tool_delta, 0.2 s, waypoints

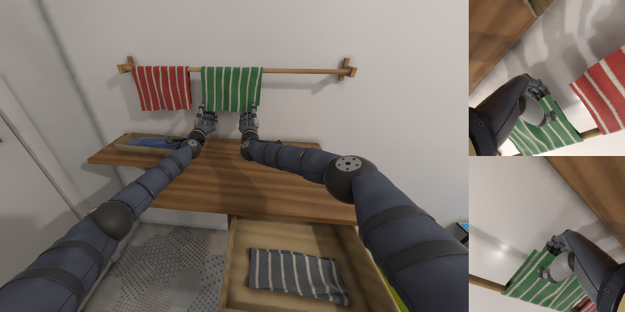R 76 226 711, 2 -76 65, 2 65 76, 36, tips 15 21 124, 21 73 125, 4 72 125, -12 73 122, -27 75 109. L -127 231 730, 13 -76 63, -15 -64 -75, 35, tips 15 -21 124, 21 -72 125, 4 -72 125, -12 -73 122, -27 -75 110. Base. Head 0 33. Camera 1216, 0 54 84, 100 0 0

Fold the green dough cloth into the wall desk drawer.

R500500500500500500497t500502500i500497500m500497500r500497500l500497500 L500500500500500500497t500498500i500502500m500503500r500503500l500500500 B500500500
